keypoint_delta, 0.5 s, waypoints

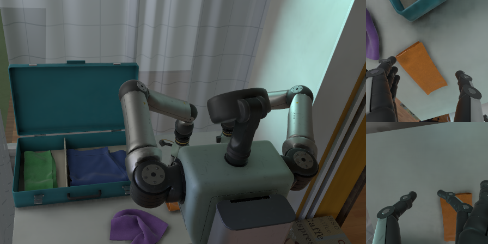R 362 1176 1375, 15 98 13, 27 8 -96, 43, tips 0 -31 145, 23 102 129, 0 30 147, -23 103 129. L 129 1171 1250, 1 100 0, 28 0 96, 124, tips 0 72 145, 23 -71 147, 0 -70 147, -23 -69 149. Base. Camera 1320, 8 59 80, 99 -13 0

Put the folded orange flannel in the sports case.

R500500500499500504501500496t500500500i500500500m500500500r500500500 L508504497498501465501500533t500486499i500521500m500519499r500517497 B500500500
